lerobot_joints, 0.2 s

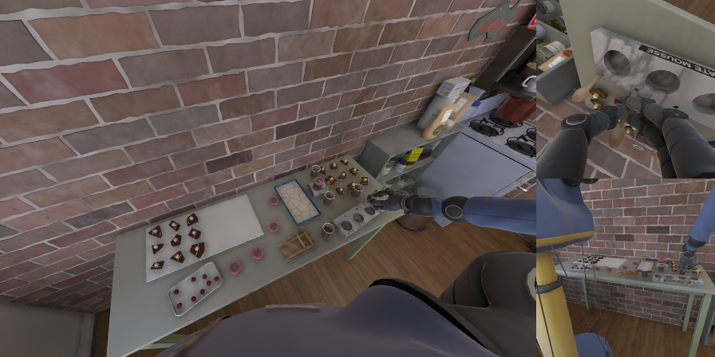R joints 74 95 -123 113 2 -18 -37, 568 -666 92, 68 2 -73, -41 84 -36, 0, tips 0 -11 176, 15 10 178, -15 12 178. Torso joints 920. Base. Camera 129 -26 883, 64 -12 -76, -19 -98 -1
{"j1.pos": 74.0, "j2.pos": 95.1, "j3.pos": -122.7, "j4.pos": 113.3, "j5.pos": 1.9, "j6.pos": -18.2, "j7.pos": -36.7, "grip.pos": 0, "thumb_x.pos": 0.0, "thumb_y.pos": -11.4, "thumb_z.pos": 176.4, "index_x.pos": 15.2, "index_y.pos": 10.2, "index_z.pos": 177.7, "middle_x.pos": -15.2, "middle_y.pos": 12.4, "middle_z.pos": 178.0, "t1.pos": 920.0, "forward.pos": 0.0, "left.pos": 0.0, "turn_left.pos": 0.0}

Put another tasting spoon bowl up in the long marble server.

{"j1.pos": 73.8, "j2.pos": 95.4, "j3.pos": -122.7, "j4.pos": 113.5, "j5.pos": 3.0, "j6.pos": -18.3, "j7.pos": -36.8, "grip.pos": 0, "thumb_x.pos": 0.0, "thumb_y.pos": -10.6, "thumb_z.pos": 176.8, "index_x.pos": 15.2, "index_y.pos": 10.5, "index_z.pos": 177.0, "middle_x.pos": -15.2, "middle_y.pos": 11.4, "middle_z.pos": 178.2, "t1.pos": 920.1, "forward.pos": 0.0, "left.pos": 0.0, "turn_left.pos": 0.0}
